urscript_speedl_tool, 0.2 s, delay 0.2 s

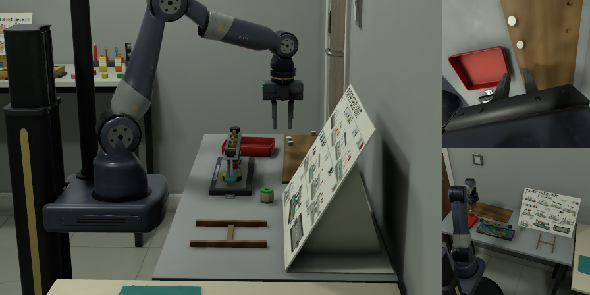R 162 488 2003, -1 100 -1, 100 1 -7, 30. Base. Camera 570, -1 27 96, 100 2 0

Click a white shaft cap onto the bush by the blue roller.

speedl(in_tool([0.065, 0.030, 0.023, 0.00, -0.01, 0.00]), a=5)
rq_move(186)
set_base([0.000, 0.000, 0.00])
